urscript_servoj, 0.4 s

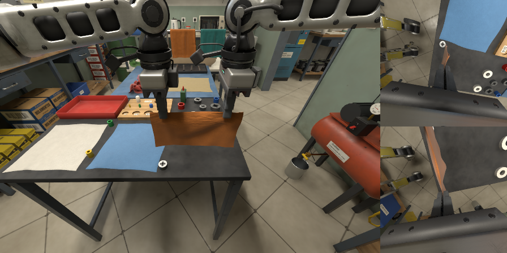R joints 122 26 -110 92 -61 85 -31, 447 -98 225, 0 0 -100, 100 1 0, 2. L joints 109 24 -91 90 107 -96 -23, 446 71 224, 0 -1 -100, 100 0 0, 2. Torso joints 373. Base. Head 0 39. Camera 126 0 437, 78 0 -63, 0 -100 0
servoj([2.1373, 0.4575, -1.9215, 1.6071, -1.0668, 1.4858, -0.5438]) # right
rq_move(250) # right
servoj([1.8978, 0.4257, -1.5964, 1.5745, 1.8722, -1.6735, -0.4099]) # left
rq_move(250) # left
set_torso([0.373])
set_base([0.000, 0.000, 0.0000])
set_head([0.0001, 0.6815])

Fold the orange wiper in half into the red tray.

servoj([2.1923, 0.4620, -1.8828, 1.6794, -1.0219, 1.5108, -0.4593]) # right
rq_move(253) # right
servoj([1.9393, 0.4842, -1.5567, 1.6740, 1.9225, -1.7159, -0.3520]) # left
rq_move(255) # left
set_base([0.000, 0.000, 0.0001])
set_head([0.0019, 0.6814])
